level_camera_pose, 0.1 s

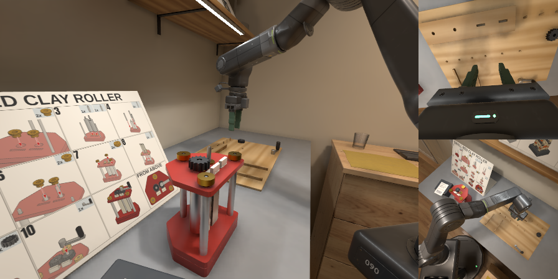R 109 157 748, 0 100 0, 51 0 86, 47. Base. Camera 291, 1 28 96, 100 -4 0
R527539437500600500551500586047 B500500500

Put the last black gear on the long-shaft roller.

R532542453500600500558500581047
